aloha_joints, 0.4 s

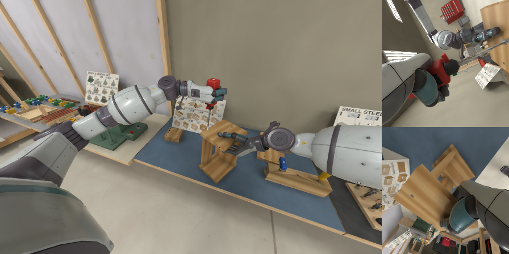R joints 121 31 -115 105 -52 19 -46, 668 179 1037, 2 100 1, 1 1 -100, 11, tips 20 39 153, 29 71 155, 5 71 154. L joints 66 64 -33 110 -34 36 33, 741 217 1238, 86 -51 -4, 50 86 -12, 0, tips 13 -57 141, 27 -38 131, 8 -44 97. Torso joints 474. Base. Head 33 36. Camera 193 47 1450, 68 44 -59, 54 -84 0
[1.157, 1.124, -0.584, 1.912, -0.597, 0.633, 0.576, 0.00, 0.013, -0.057, 0.141, 0.027, -0.038, 0.131, 0.008, -0.044, 0.097, 2.104, 0.534, -1.999, 1.841, -0.902, 0.336, -0.808, 0.09, 0.020, 0.039, 0.153, 0.029, 0.071, 0.155, 0.005, 0.071, 0.154, 0.474, 0.000, 0.000, 0.000, 0.571, 0.633]

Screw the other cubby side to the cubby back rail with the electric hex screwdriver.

[1.130, 1.122, -0.575, 1.912, -0.587, 0.632, 0.557, 0.00, 0.017, -0.075, 0.133, 0.027, -0.035, 0.128, 0.009, -0.039, 0.093, 2.100, 0.536, -1.995, 1.841, -0.902, 0.337, -0.814, 0.00, 0.024, 0.079, 0.136, 0.029, 0.044, 0.142, 0.006, 0.060, 0.148, 0.474, 0.000, 0.000, 0.000, 0.569, 0.633]
